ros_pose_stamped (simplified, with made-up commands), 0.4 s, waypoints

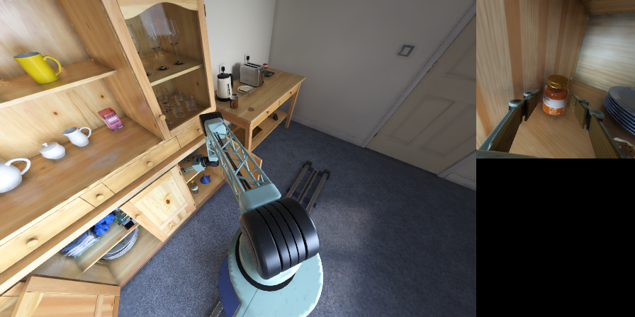R 969 -230 503, 79 51 -34, 54 -84 0, 82. Camera 28 148 1584, 41 -53 -74, -79 -61 0
pose: {position: {x: 0.9692, y: -0.2301, z: 0.5026}, orientation: {x: -0.786, y: -0.232, z: -0.550, w: 0.162}}
gripper: {position: 0.0825}

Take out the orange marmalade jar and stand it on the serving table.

pose: {position: {x: 0.9957, y: -0.2179, z: 0.4967}, orientation: {x: -0.773, y: -0.272, z: -0.542, w: 0.189}}
